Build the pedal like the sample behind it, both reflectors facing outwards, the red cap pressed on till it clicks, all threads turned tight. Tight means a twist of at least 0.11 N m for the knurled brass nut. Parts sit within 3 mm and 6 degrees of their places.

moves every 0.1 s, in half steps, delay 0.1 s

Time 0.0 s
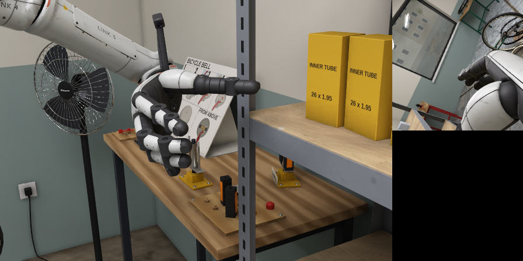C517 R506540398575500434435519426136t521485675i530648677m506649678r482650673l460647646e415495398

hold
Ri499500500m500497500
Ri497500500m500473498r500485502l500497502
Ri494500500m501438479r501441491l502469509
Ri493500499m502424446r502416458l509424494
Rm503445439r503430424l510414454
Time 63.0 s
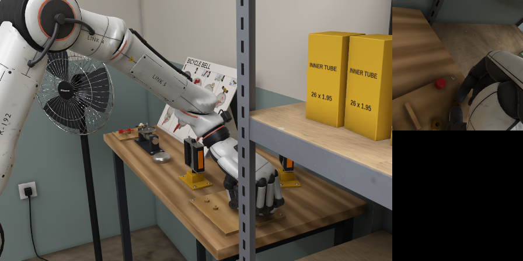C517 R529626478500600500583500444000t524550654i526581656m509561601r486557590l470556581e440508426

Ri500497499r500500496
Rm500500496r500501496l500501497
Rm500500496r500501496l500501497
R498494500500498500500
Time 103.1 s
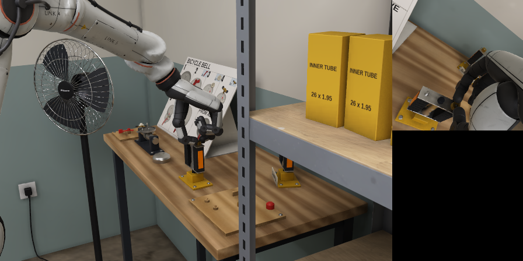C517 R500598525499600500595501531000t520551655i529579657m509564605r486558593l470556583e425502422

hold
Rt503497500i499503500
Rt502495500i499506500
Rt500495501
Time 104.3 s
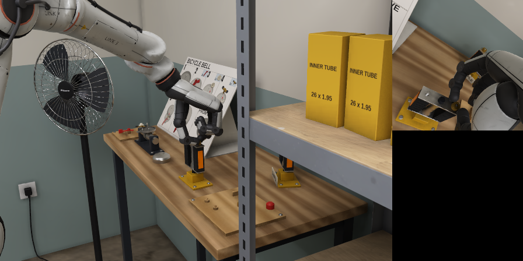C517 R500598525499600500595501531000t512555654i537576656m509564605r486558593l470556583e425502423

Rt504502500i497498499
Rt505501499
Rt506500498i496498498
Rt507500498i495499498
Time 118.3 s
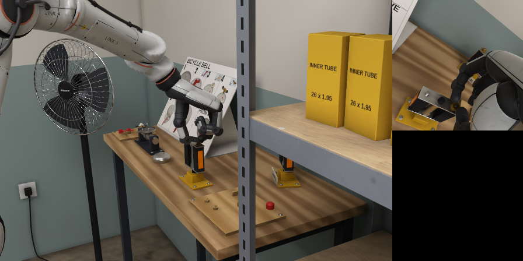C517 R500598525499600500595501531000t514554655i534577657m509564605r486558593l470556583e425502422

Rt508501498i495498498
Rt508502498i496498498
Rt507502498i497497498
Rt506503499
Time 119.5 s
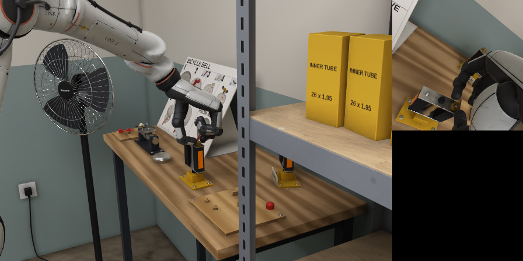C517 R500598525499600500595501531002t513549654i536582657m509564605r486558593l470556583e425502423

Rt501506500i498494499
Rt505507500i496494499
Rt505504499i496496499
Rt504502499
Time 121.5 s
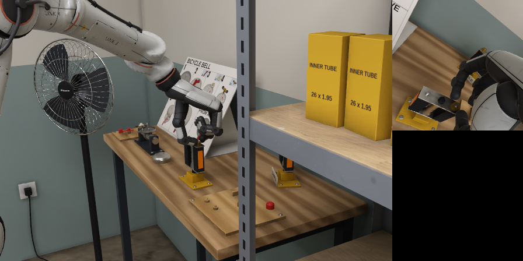C517 R500598525499600500595501531000t511550654i538580657m509564605r486558593l470556583e425502423

Rt504506499i496494499
Rt505505499i496494499
Ri497497499
Rt504501500
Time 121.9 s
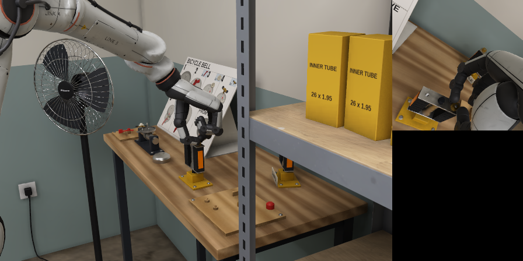C517 R500598525499600500595501531000t513556654i536575657m509564605r486558593l470556583e425502423

Rt505500499i496499498
Rt507500499i496499498
Rt508500499i495499498
Rt509500498i495499498
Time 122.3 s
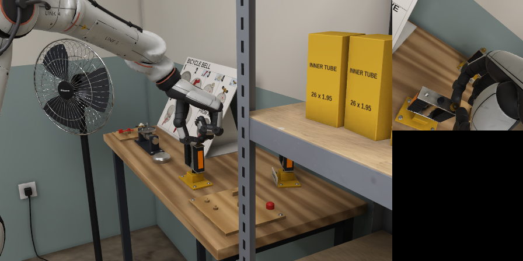C517 R500598525499600500595501531000t515553655i532578657m509564605r486558593l470556583e425502422

Rt509501498i495498498
Rt509502498i497498499
hold
Rt503501499i499499499
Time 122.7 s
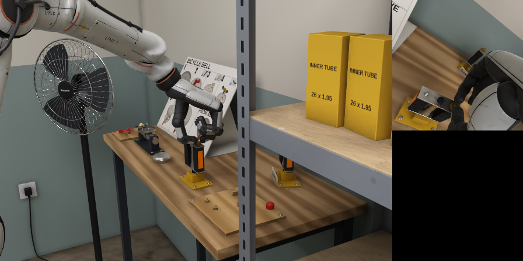C517 R500597525499600500595501531000t523551654i527579656m509564605r486558593l470556583e425502422

Rt502497500i499503500
Rt501495500i499506500
hold
hold
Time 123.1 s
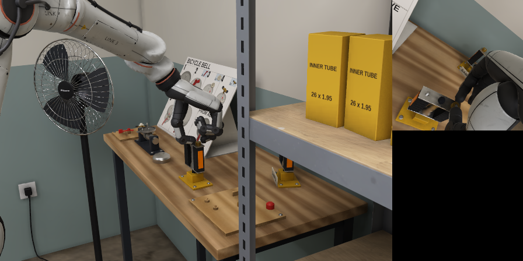C517 R500598525499600500595501531005t525547654i526583656m509564605r486558593l470556583e425502422

Rt499499500
hold
Rt500501500
Rt500501500i500501500m500499500
Ri500502500m500498501r500499501l500499501
hold
R501496496t499499500i499503500
R504492493
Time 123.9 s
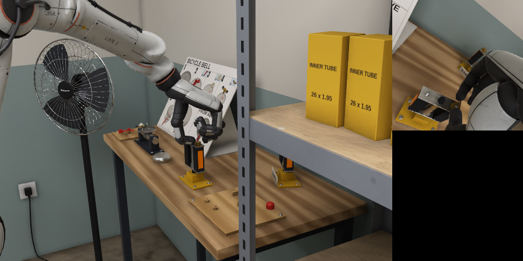C517 R500598525499600500595501531007t525546654i525587656m509562606r486557594l470555584e425502423

R510492482t500499500
R520500466500502500500
R532512450
R542526436502504499500
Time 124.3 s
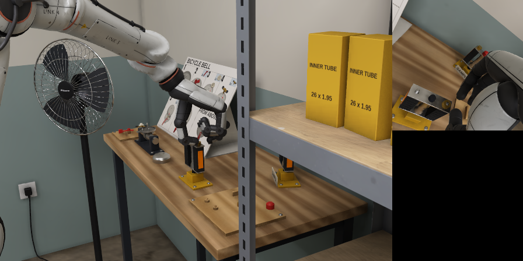C517 R503598520499600499595501530008t524545654i525589656m509562606r486557594l470555584e425501420

R546536429
R544544426500504500500
R544546428500506500500
R546550429
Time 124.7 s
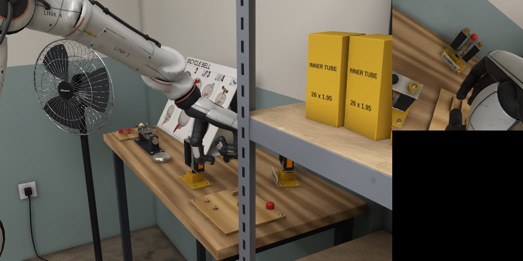C517 R513606505499600500596501528008t524545654i525589656m509562606r486557594l470555584e426500415

R542550434499504498500t500497500i500502500
R534550442499504498500
R525544455500504498500
R515532471
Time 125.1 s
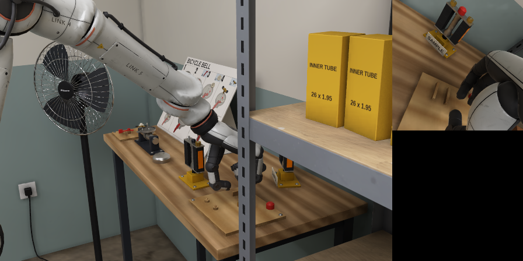C517 R522618492500600500597500525012t524543654i525590656m509562606r486557594l470555584e430500414

R508518483
hold
hold
hold
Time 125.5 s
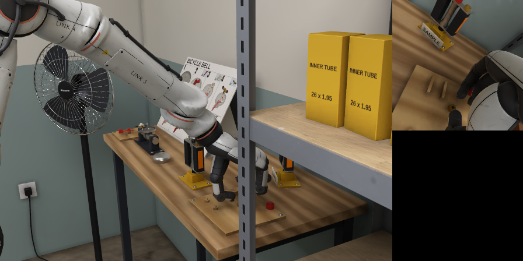C517 R524622489500600501597500524012t524543654i525591656m509562606r486557594l470555584e431501414

hold
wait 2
R500500498
R500502498
R500504498
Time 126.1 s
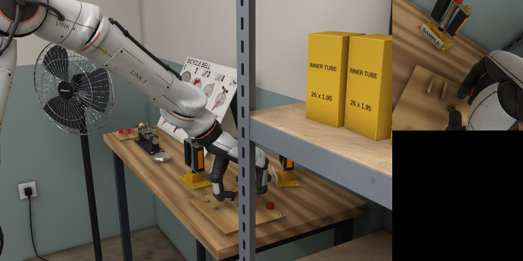C517 R524621489500600500597500524012t524543654i525591656m509562606r486557594l470555584e431501414

R499506498
R499508498
R498510500
R500510498
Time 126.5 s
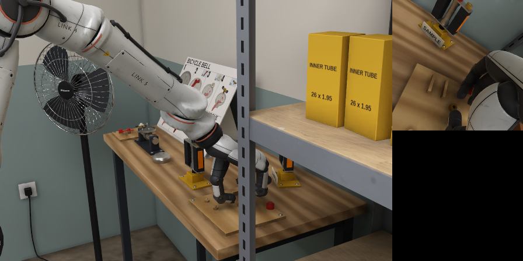C517 R524623489500600500597500524012t524543654i525591656m509562606r486557594l470555584e432501415

R500510498
R499508498
R499508498498500500500
R499506498
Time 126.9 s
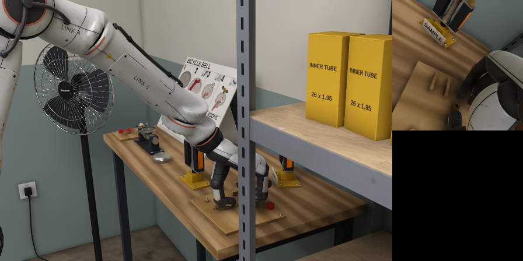C517 R524626489500600500597500524012t524543654i525591656m509562606r486557594l470555584e433502416

R499498498500500500500
hold
Ri499501501
R500498500
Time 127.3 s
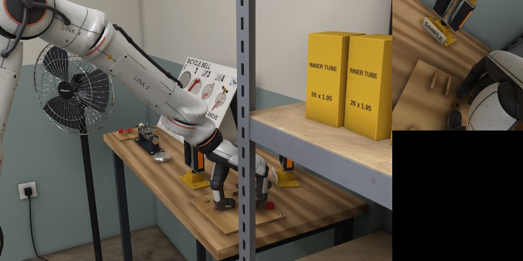C517 R524626489500600500597500524013t524542654i524591657m509562606r486557594l470555584e433502416

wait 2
Rt500501500i500499500
Rt500505500i501495500
hold
Ri501495500
Rt500502500i500495500
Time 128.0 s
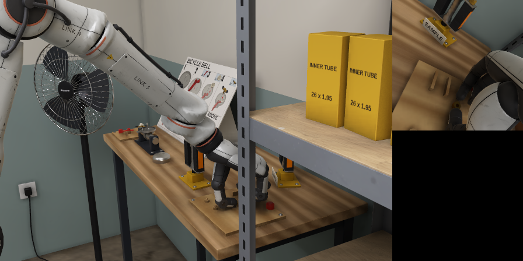C517 R524626489500600500597500524006t524547654i525587657m509562606r486557594l470555584e433502416

Ri500495500
Rt500502500i500495500
Rt500503500i501495500
Rt500504500i501495500
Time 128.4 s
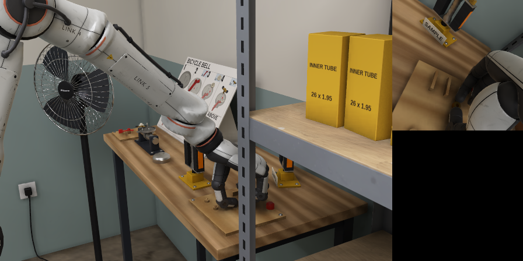C517 R524626489500600500597500524002t524548654i526581657m509562606r486557594l470555584e433502416

R499500498t500501499i500499499m500500499r500500499
Rt501502498i500498498m500500496r500500496l500501497
Rm500499495l501501496
Rt501504499i501496499m500500495r500500496
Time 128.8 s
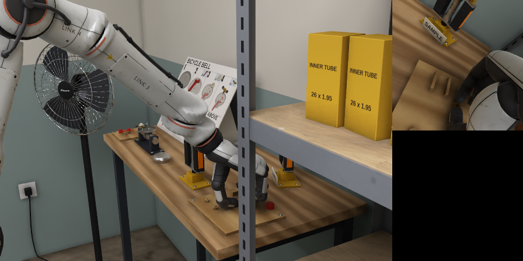C517 R524626489500600500597500524001t524549654i526580656m509562603r486557592l470556583e433502416

Rm500500495r500500496l501501496
Rm500500495r500500496
Rm500500496r500501496l500501497
R498492500m500500496r500501496l500501497
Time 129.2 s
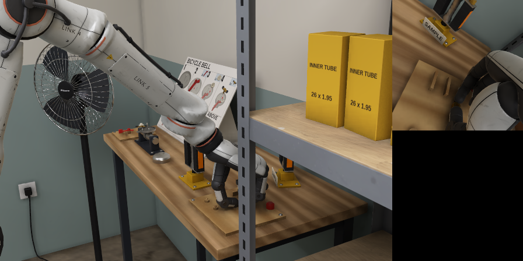C517 R524626489500600500597500524000t525549654i526580657m509561597r486557587l470557578e433502416

R498482501
R493466511500498500500m500501497r499501497l500501497
R487450522500496500500
R480436534500496500500t500504499i500496498m500501498r499502498
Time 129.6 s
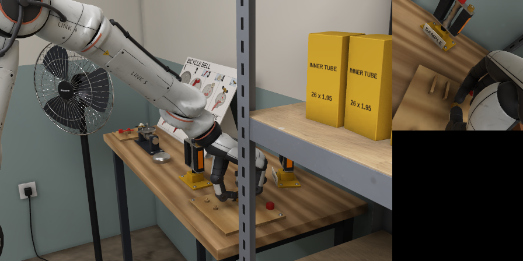C517 R523621491500600500597500525000t525550654i526579657m509562593r486558583l469558575e432501415

R470430548500494500500
R464432557500492500500
R461436563500492502500
R458440566500492502500
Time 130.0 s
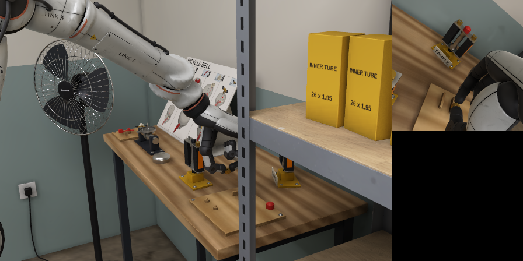C517 R516606502501600500595499530000t525550655i526579657m509563591r485560582l469559574e427500414

R457444568500492502500
R457448570502492500500
R456452572502492500500
R454460573501492502500
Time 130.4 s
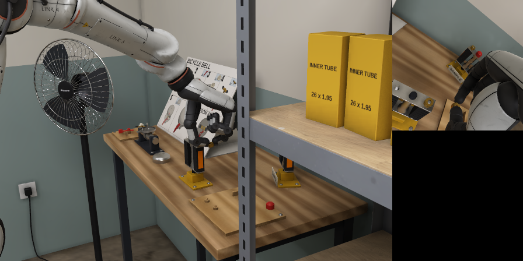C517 R507595517501600500594500535000t525550655i526579657m509563591r485560582l469559574e425500417

R454470575501492502500
R457488568500494500500
R464506557502494500500
R472518541502494500500
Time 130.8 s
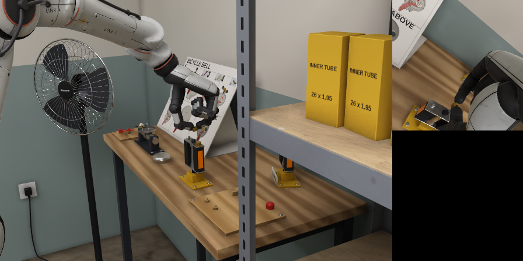C517 R497590534500600499592500540000t525550655i526579657m509563591r485560582l469559574e425503424

R485520521502496500500
R494512509
hold
hold
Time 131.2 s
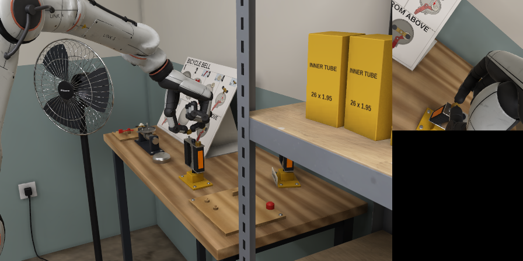C517 R494594539500600500591500542000t525550655i526579657m509563591r485560582l469559574e425505428

R501498496
hold
hold
R501498496
hold
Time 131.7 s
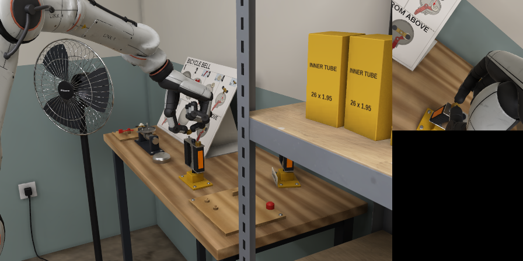C517 R494594539500600500591500542000t525550655i526579657m509563591r485560582l469559574e425505428

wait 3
R499500498
R499502498
R499506498
R499508498
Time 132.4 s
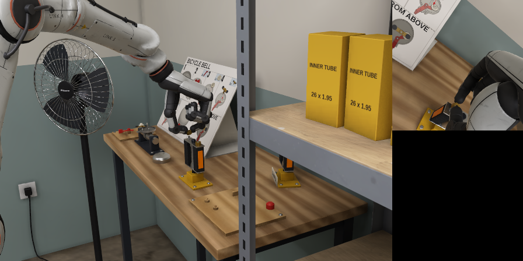C517 R494594538500600500591500542000t525550655i526579657m509563591r485560582l469559574e425505428

R499508498
R499506498
R501506496
R501504496
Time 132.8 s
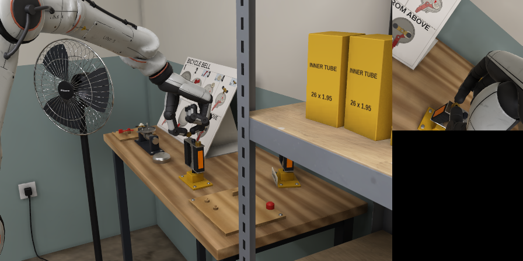C517 R494596538500600500591500542000t524550655i526579657m509563591r485560582l469559574e425505429

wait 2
Rt500502499i500498499
Rt500500499i500499500
Rt500499500i500501500
Rt500498500i500502500
Rt500497500i500503500
Rt500496500i499504500
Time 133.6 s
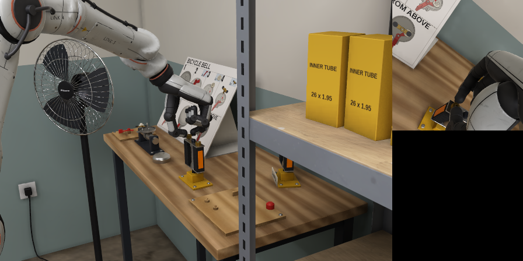C517 R494597538500600500591500542001t524549654i526580656m509563591r485560582l469559574e425505429

Ri499507500m500499505r500498503l500499502
Rt500499500i499505500m500500509r501496505l500500505
Rm499500509r500498509l500499505
Rm499500508l500499505
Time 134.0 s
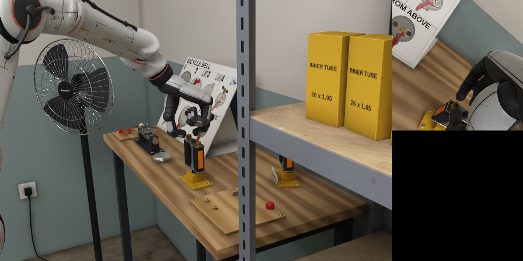C517 R494597538500600500591500542007t524546654i525587657m509562598r486557586l469558577e425505429

R500500498m500499505r500501505
R501504496m500500503r500500503l500500502
R499504496m500500502r500500503l501500502
hold
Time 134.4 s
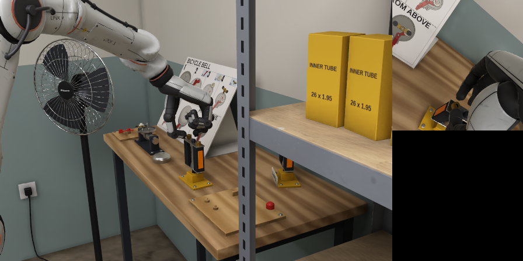C517 R494598538500600500591500542007t524546654i525588657m509561604r486557592l469557581e425505429

R500498498
Rl501499501
Rm500501501
Rt500505500i501495500l501499502
hold
Ri500495500
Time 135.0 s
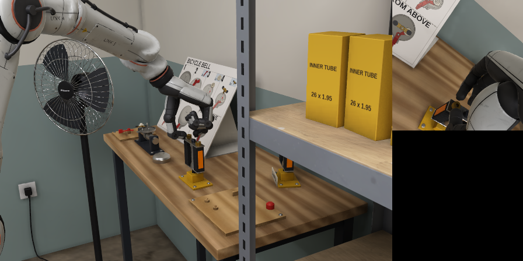C517 R494598538500600500591500542006t524547654i525587657m509562605r486557594l470556584e425505429

Rt500498500i500495500
Ri500495500
Ri501495500
Rt500502499i500498498m500500499r500500499l500500499
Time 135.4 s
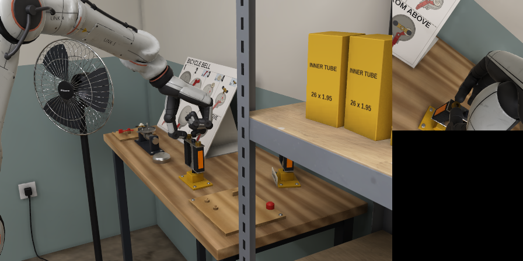C517 R494598538500600500591500542002t524547654i526581657m509562605r486557594l470556585e425505429

Rt501504499m500500496r500500496l500500496
Rm500499495
Rt500504500i500497499m500500495r500500496l501501496
Ri501496499m500500495r500500496l501501497
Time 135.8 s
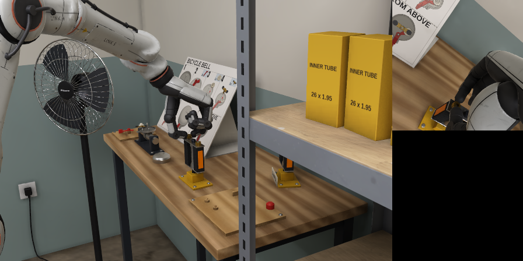C517 R494598538500600500591500542001t525549654i526580656m509561601r486557591l470556581e425505429

Rt500503499m500500496r500500496l501501497
Rm500500496r500501496l500501497
hold
hold
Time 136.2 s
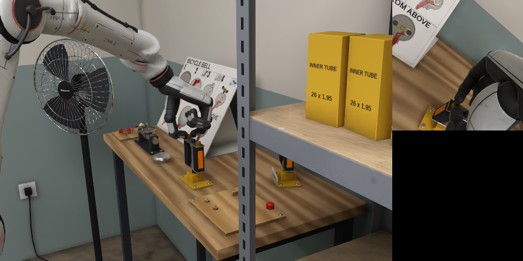C517 R494598538500600500591500542000t524549654i526580657m509562596r486557586l470558577e425505429

Rm500501499r500502498
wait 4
Rt500500499i500500499m500500502r500500502l500500501
Rt500496500i501504500m500500503r500499503l500500503
Rt498496500m500500504r500499504
Rt494498500i506502500m500500504r500500503l501499503
